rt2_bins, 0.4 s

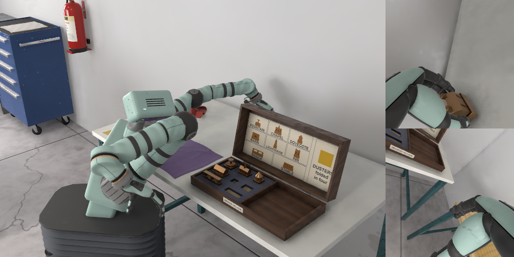R 258 -388 186, 0 0 -100, 100 0 0, 81, tips 13 -10 103, 18 89 104, 3 90 105. L 669 595 34, 0 0 -100, -100 5 0, 41, tips 13 -12 105, 18 -65 105, 3 -66 105. Base. Camera 520 -1407 953, -10 90 -43, 99 10 -3

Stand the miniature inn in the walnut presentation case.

0 128 128 128 128 128 128 0 128 128 128 128 128 128 128 128 128 128 128 128 128 128 128 207 128 116 126 128 137 127 128 134 127 128 128 128
